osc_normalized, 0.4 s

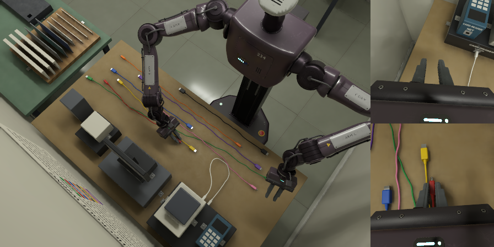R 484 -113 19, 1 64 -77, 100 -1 0, 11. L 471 393 222, 63 16 -76, 26 -97 1, 23. Base. Camera 807 233 1475, -27 -24 -93, -64 77 -1

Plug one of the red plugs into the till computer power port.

[0.051, -0.020, 0.079, 0.009, 0.005, -0.091, 1.00, 0.002, 0.001, -0.002, 0.000, 0.000, 0.000, 0.58, 0.000, 0.000, 0.000]
